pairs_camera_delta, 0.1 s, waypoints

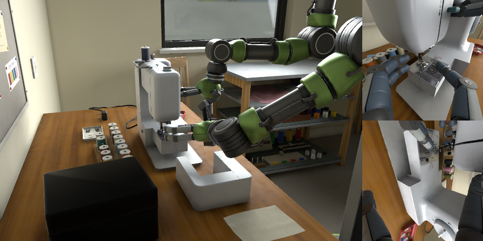R 17 -17 997, -67 74 4, -68 -60 -43, 126, tips 0 -103 127, 12 99 133, -12 103 129. L -19 30 893, -80 1 59, 59 -17 79, 53, tips 0 35 146, 12 -34 147, -12 -34 147. Base. Camera 433, 0 -94 -34

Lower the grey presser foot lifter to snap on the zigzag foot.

R: position x=-5 y=+2 z=+0 rotation rx=+0.3 ry=-0.2 rz=-0.2 thumb thumb_x=+0 thumb_y=+0 thumb_z=+0 index index_x=+0 index_y=+6 index_z=-7 middle middle_x=+0 middle_y=+0 middle_z=+0 | L: position x=+0 y=+0 z=+0 rotation rx=+0.2 ry=-0.1 rz=-0.2 grip=-1 thumb thumb_x=+0 thumb_y=+0 thumb_z=+0 index index_x=+0 index_y=+0 index_z=+0 middle middle_x=+0 middle_y=+0 middle_z=+0 | base forward=+0 left=+1 turn_left=+0.0
